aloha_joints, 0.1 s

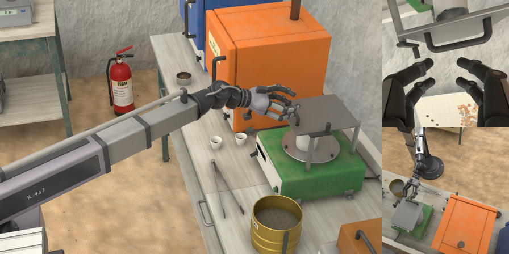R joints 64 116 155 -61 -32 -14, 360 -915 342, -6 -96 -26, 98 -11 17, 36, tips 18 -26 147, 18 26 146, -18 26 147, -18 -26 147. Torso joints 935. Camera -901 -314 1288, 78 -17 -60, -22 -98 -1
[1.124, 0.116, 0.155, -1.069, -0.564, -0.253, 0.29, 0.018, -0.026, 0.147, 0.018, 0.026, 0.146, -0.018, 0.026, 0.147, -0.018, -0.026, 0.147, 0.935]

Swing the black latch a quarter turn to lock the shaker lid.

[1.185, 0.120, 0.158, -1.016, -0.476, -0.189, 0.29, 0.018, -0.026, 0.147, 0.018, 0.026, 0.147, -0.018, 0.026, 0.147, -0.018, -0.026, 0.147, 0.935]
